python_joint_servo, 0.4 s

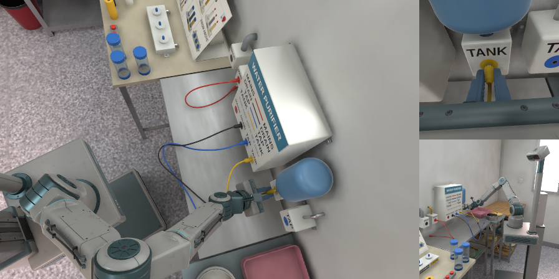R joints 67 49 43 110 -4 -27 147, 648 -320 168, 86 -23 -46, -26 -97 -1, 14. Torso joints 536. Base. Camera 336 -258 1033, 25 23 -94, 84 -53 10
arm.servo_j([1.164, 0.854, 0.750, 1.925, -0.067, -0.469, 2.572])
arm.gripper.move(0.014)
torso.move(0.536)
base.move(0.000, 0.000, 0.000)

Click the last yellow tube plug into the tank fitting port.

arm.servo_j([1.137, 0.873, 0.741, 1.878, -0.054, -0.454, 2.561])
arm.gripper.move(0.000)
base.move(0.000, 0.000, -0.001)
